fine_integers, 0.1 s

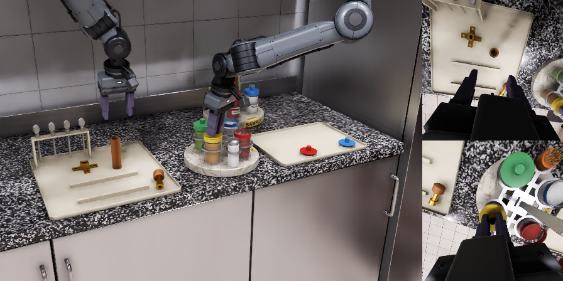R 164 113 972, 18 11 -98, 50 -87 0, 15. L 252 375 1041, 21 0 -98, 0 -100 0, 59. Base. Camera -1056 720 1522, 83 -41 -39, -44 -90 1
16391,11295,97196,-29624,-7961,-3145,1454,25201,37481,104071,31234,-23,3265,5861,0,0,0

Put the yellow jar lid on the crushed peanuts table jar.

16410,11162,97196,-29629,-7961,-3138,2454,25196,37505,104123,31236,-24,3265,5861,-2,9,0
